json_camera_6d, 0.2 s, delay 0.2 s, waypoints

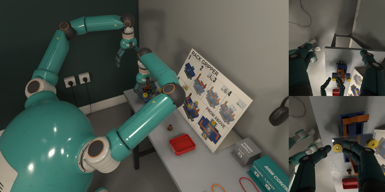R 4 -10 1283, 0 74 68, 94 -23 24, 28, tips 0 -23 145, 12 22 146, -12 22 147. L -83 -197 1389, 0 74 67, 91 -29 31, 123, tips 0 71 146, 12 -70 146, -12 -70 146. Base. Camera 946, 0 -74 -68
{"right": {"position": [0.004, -0.010, 1.283], "rotation": [-0.333, -0.638, 0.694, 0.943, -0.227, 0.244], "gripper": 0.028, "thumb": [0.000, -0.023, 0.145], "index": [0.012, 0.022, 0.146], "middle": [-0.012, 0.022, 0.147]}, "left": {"position": [-0.083, -0.197, 1.389], "rotation": [-0.420, -0.611, 0.671, 0.907, -0.286, 0.308], "gripper": 0.123, "thumb": [0.000, 0.071, 0.146], "index": [0.012, -0.070, 0.146], "middle": [-0.012, -0.070, 0.146]}, "base": [0.000, 0.000, 0.000]}

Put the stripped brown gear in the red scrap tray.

{"right": {"position": [0.004, -0.023, 1.272], "rotation": [-0.334, -0.638, 0.694, 0.943, -0.227, 0.245], "gripper": 0.027, "thumb": [0.000, -0.023, 0.145], "index": [0.012, 0.021, 0.146], "middle": [-0.012, 0.023, 0.147]}, "left": {"position": [-0.083, -0.197, 1.389], "rotation": [-0.415, -0.614, 0.671, 0.910, -0.283, 0.304], "gripper": 0.123, "thumb": [0.000, 0.071, 0.146], "index": [0.012, -0.070, 0.146], "middle": [-0.012, -0.070, 0.146]}, "base": [-0.001, 0.000, 0.000]}
